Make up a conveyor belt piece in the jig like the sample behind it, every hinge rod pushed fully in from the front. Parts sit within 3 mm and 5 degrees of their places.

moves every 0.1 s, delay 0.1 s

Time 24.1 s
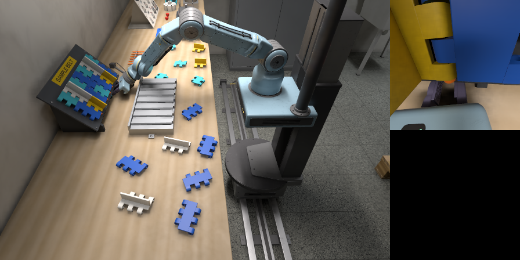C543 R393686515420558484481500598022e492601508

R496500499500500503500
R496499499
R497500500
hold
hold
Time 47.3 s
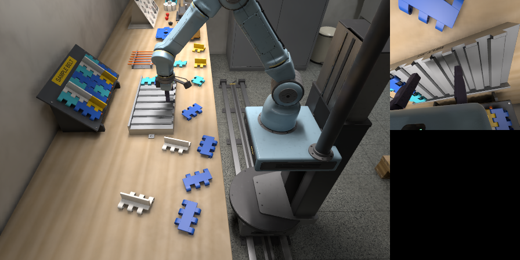C543 R468667465500600500487500401072e526558466

R512500438500507500500
R512500439500506500500
R512500439500505500500
R512501441500505500500
R511504444499504500500
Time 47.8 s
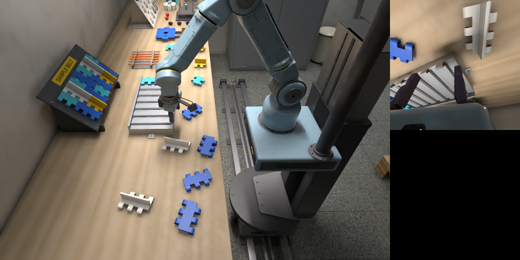C543 R475667432500600501475500403072e529557448

R509508457499503500500e497505481
R505513475
R501512489
hold
R500500500500500500500
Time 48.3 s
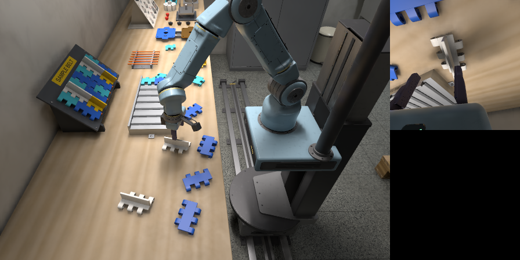C543 R477672419500600500473500404072e527560442

hold
R500500500
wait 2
R501505502500500500460
R501510503500500500460
R500515503500500500460
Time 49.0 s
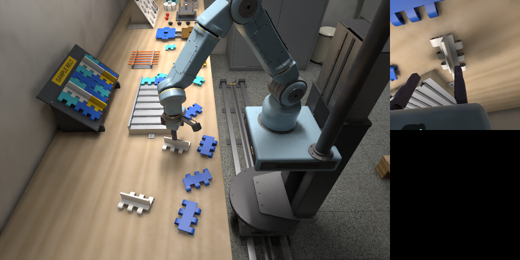C543 R478674419500600500473500404067e526560441

R500517501500500499460
R501515500500500499472
R500509500
R500504500
hold
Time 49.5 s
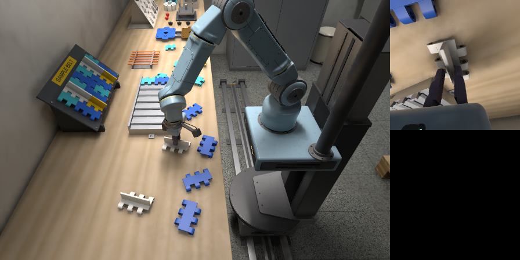C543 R478680420501600500473500404020e522564440

hold
hold
R500500500500500500480
hold
hold
hold
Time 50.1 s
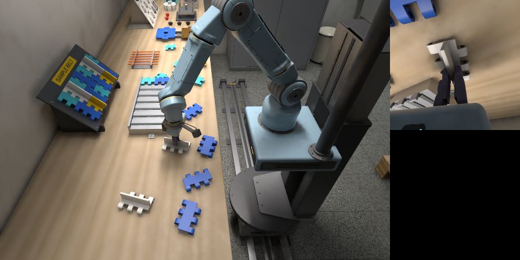C543 R478680420501600500473500404005e522564440

hold
hold
hold
hold
R500488500
R500474502
